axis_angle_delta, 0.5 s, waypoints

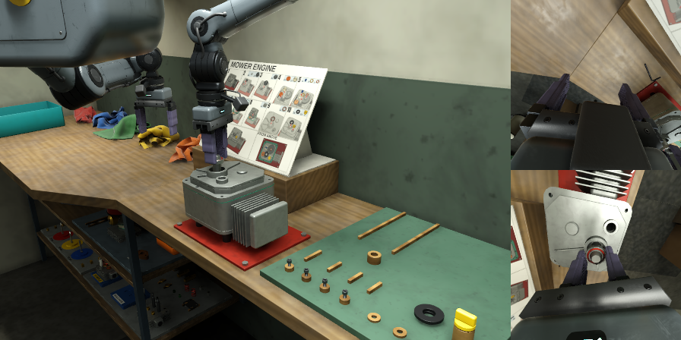R 386 -57 198, 0 -1 -100, -99 15 0, 35. L 591 229 192, 0 0 -100, 0 -100 0, 94. Base. Camera -512 -499 521, 88 34 -34, 34 -94 -4

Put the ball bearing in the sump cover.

right position: 0.0 -0.1 -2.9; rotation: 0.69 -0.17 -0.71 0.7; gripper: 0.0
left position: 0.0 0.0 0.0
base: 0.0 0.0 0.0
